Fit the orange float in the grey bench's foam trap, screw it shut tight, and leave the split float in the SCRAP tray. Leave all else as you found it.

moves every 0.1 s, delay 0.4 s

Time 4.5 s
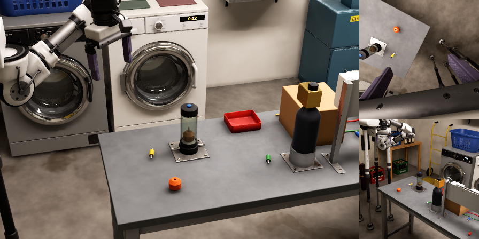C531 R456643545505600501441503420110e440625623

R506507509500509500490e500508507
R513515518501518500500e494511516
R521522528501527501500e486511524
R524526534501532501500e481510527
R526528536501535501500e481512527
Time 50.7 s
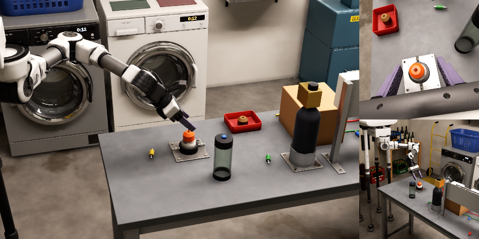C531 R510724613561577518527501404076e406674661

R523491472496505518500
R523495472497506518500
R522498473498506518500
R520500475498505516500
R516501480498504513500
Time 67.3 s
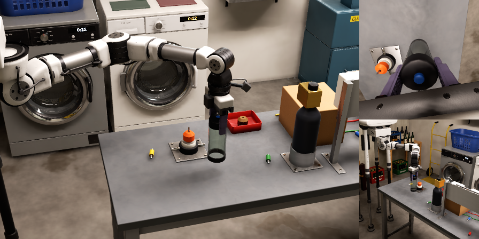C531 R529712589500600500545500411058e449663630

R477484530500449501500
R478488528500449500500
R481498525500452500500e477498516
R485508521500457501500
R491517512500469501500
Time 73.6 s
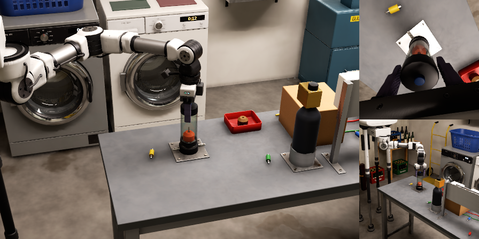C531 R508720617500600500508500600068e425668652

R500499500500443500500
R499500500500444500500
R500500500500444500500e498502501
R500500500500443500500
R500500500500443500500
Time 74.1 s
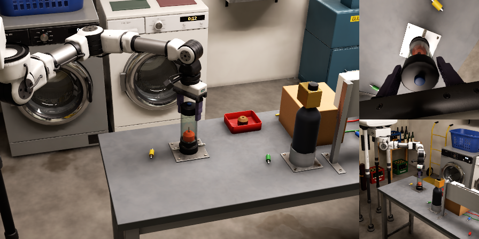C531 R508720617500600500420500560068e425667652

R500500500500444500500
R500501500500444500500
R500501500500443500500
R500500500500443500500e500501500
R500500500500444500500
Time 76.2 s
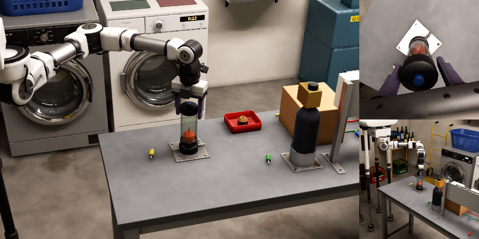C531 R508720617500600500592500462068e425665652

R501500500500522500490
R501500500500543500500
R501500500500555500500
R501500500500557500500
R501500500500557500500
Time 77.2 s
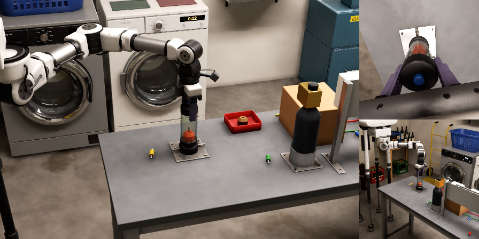C531 R507720617500600500525500403058e425665652

R501500499500557500500
R501500499500558500500
R501500499499558500500
R501500498499557500500
R500500498500557500500
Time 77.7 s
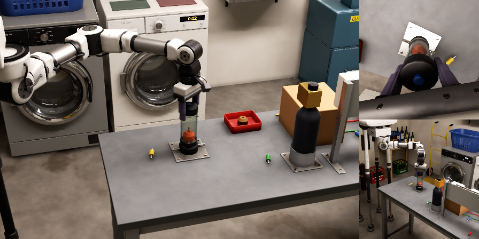C531 R508720618500600500430500429058e425667652

R500500498500558500500e500505500
R500500498500558500500
R500500499500557500500
R500500499500557500500
R500500499500557500500
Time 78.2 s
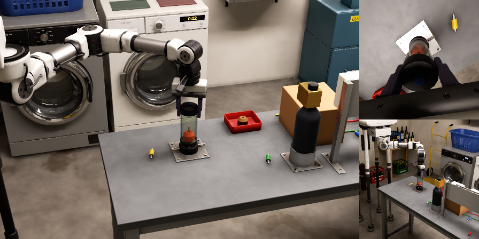C531 R508720618500600500403500523058e425667652

R500500499500557500500
R500500499500553500510
R500500499500534500500
R500500499500513500500
hold
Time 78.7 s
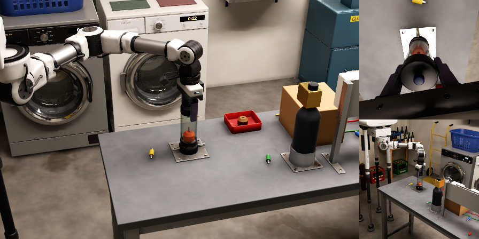C531 R508721617500600500470500595058e425668652

R500500500500496500500
R500500500500477500500
R500500500500456500500
R500500501500446500500
R500500501499444500500
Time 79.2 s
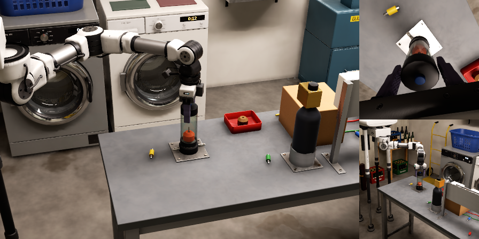C531 R508721617500600500521500598068e425668652

R500501500499443500500
R500501500500443500500
R500500500500444500500e501506500
R500499500500444500500
R499500500500443500500
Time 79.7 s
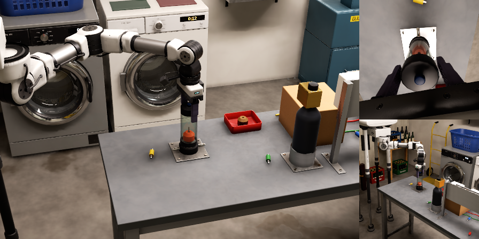C531 R508721617500600500451500587068e425667652

R500501500500443500500
R500500500500444500500
R500500500500444500500
R500500500500443500500
R500500500499443500500
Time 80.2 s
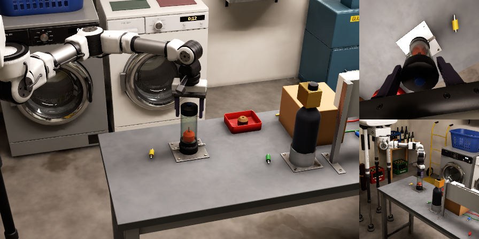C531 R508721617500600500400500502068e425668652

R500500500499444500500
R500500500500444500500
R500500500500443500500
R500500500500443500500
R500500500500444500500
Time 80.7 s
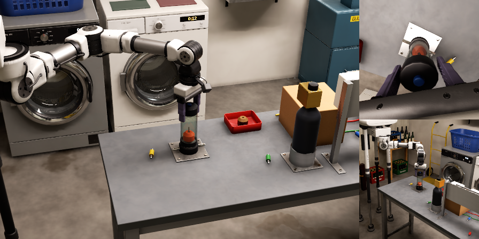C531 R508721617500600500447500415068e425667652

R500500500500444500500e500502500
R500500500500443500500
R500500500500447500500
R500499500500466500500
hold
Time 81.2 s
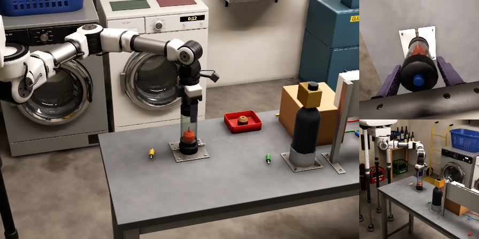C531 R508721617500600500545500410068e425666652

hold
R500500500500500500460
R500500500500500500460
R500500500500500500460
R500500500500500500460
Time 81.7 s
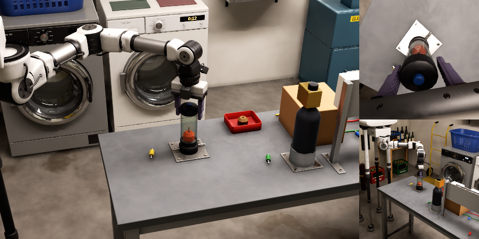C531 R508721617500600500592500462068e425666652

R501500500500500500490
R501500500500500500490
R501500500500500500490
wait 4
R501500500500523500500
R501500500500546500500
R501500500500556500500
R501500500500557500500
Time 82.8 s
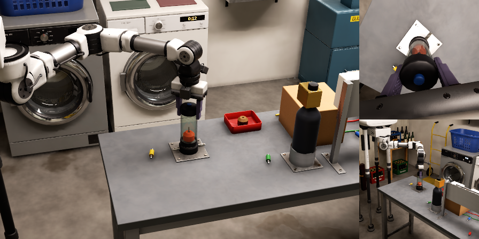C531 R508721617500600500592500462058e425666652

R501500500500558500500
R501500500500558500500e500505500
R501500499500557500500
R501500499500557500500
R501500499500557500500
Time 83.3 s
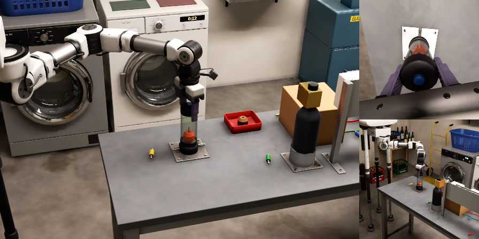C531 R507721617500600500544500410058e425666652

R501500499500557500500
R501500499500558500500
R501500499500558500500
R501500499500557500500
R501500498500557500500
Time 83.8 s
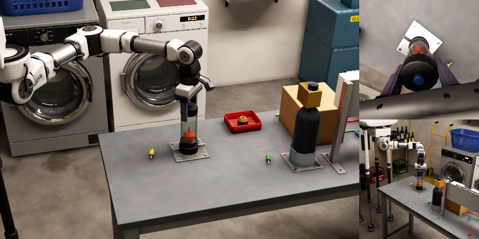C531 R507721617500600500446500416058e425667652

R501500498500558500500
R500500498500558500500e500504500
R500500498500557500500
R500500498500557500500
R500500498500558500500
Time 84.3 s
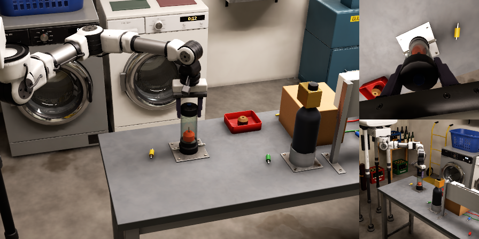C531 R508721618500600500400500503058e425667652

R500500499499558500500
R500500499499558500500
R500500499499554500510
R500500499499534500500
hold
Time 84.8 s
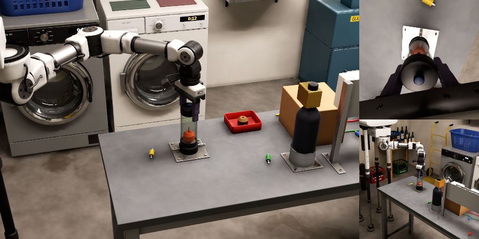C531 R508721617500600501451499587058e425668652

hold
R499500500500496500500
R499500500500477500500
R500500500500456500500
R500500500500446500500
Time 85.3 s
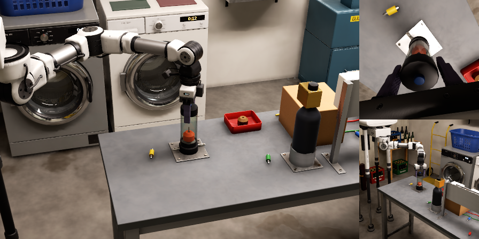C531 R508721617500600500521500598068e425668652

R500500500500444500500
R500500500500443500500
R500500500500443500500
R500500500500444500500
R500500500500444500500
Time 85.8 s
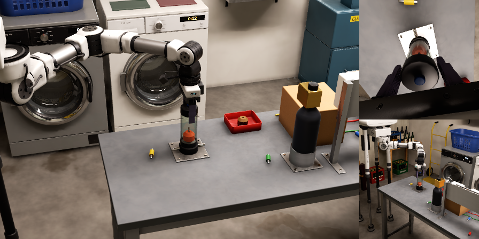C531 R508721617500600500469500595068e425667652

R500500500500443500500
R500500500499443500500e501510500
R500500500499444500500
R500501500500444500500
R500500500501443500500
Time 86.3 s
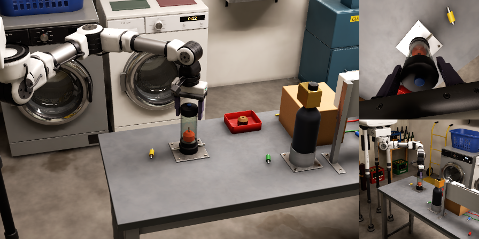C531 R508721617500600500403500523068e425666652

R500500500500443500500
R500500500500444500500
R500500501500444500500
R500500500500443500500
R500500500500443500500e500501500
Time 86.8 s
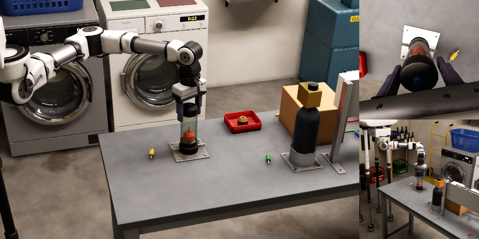C531 R508721617500600500430500428068e425668652

R500500500500444500500
R501500500500444500500
R500500500500443500500
R500500500500447500500
R500500500500466500500
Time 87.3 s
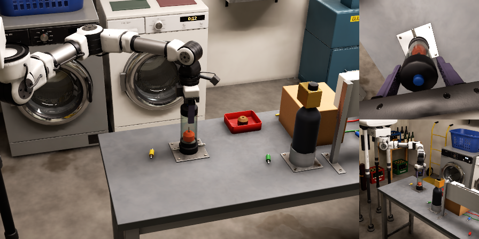C531 R508721617500600500526500403068e425667652

hold
hold
R500500500500500500460
R500500500500500500460
R500500500500500500460
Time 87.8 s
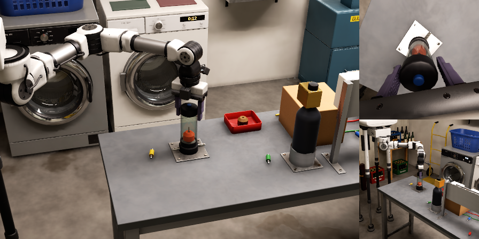C531 R508721617500600500592500460068e425666652

hold
R500500500500500500460
R501500500500501500490
R500500500500504500490
R500500500500523500490e500503500
R501500500500544500500
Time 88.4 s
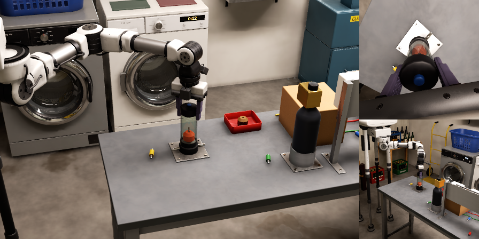C531 R508721617500600500592500462058e425666652

R501500500500554500500
R501500499500556500500
R501500499500557500500
R501500499500557500500
R501500499500556500500
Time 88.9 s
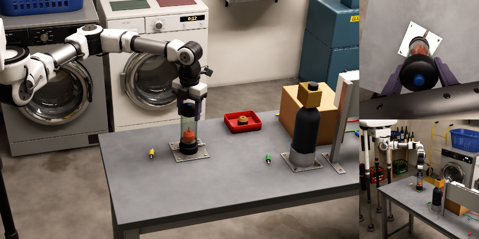C531 R508721617500600500575500434058e425667652

R501500499500556500500
R501500499500557500500
R501500499500557500500
R501500499500557500500
R501500499500557500500
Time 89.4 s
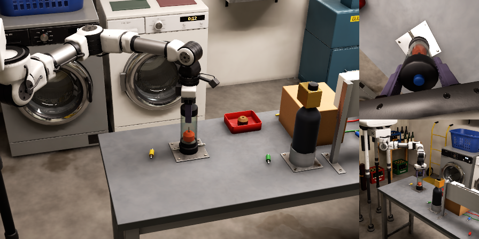C531 R508721617500600500484500401058e425667652

R501500499500557500500e501505500
R501500499500557500500
R500500499500556500500
R500500499500556500500
R500500499500557500500
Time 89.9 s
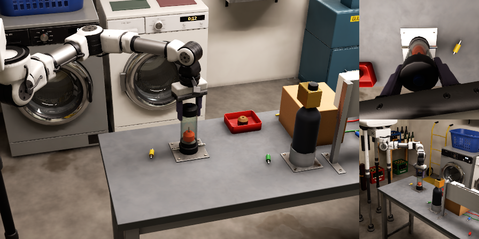C531 R508722618500600500407500463058e425667652

R500500499500557500500
R500500499500557500500e502503499
R500500499500557500500
R500500499500557500500
R500500499500553500500
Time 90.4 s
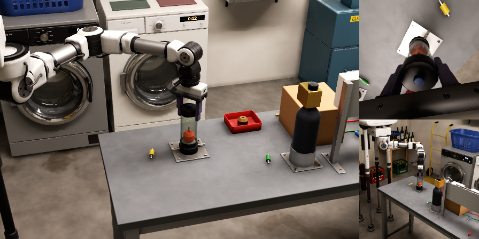C531 R508722617500600500421500561058e425668652

R500500499500534500500
R500500499500516500500
hold
hold
R500500499500504500522
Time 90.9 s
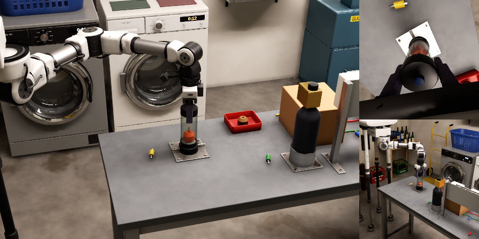C531 R508722617500600500507500600059e425668652

hold
hold
hold
hold
hold
R500498501
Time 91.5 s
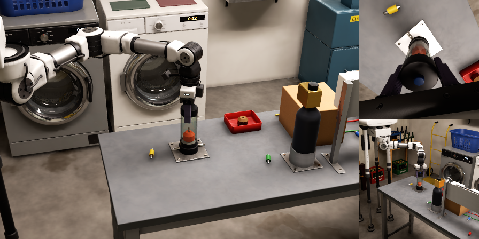C531 R508722617500600500518500598059e425668652

R500488501
R499475500500499500500
R497465499501497498500
R495462498501494495500
R492471498502490492500
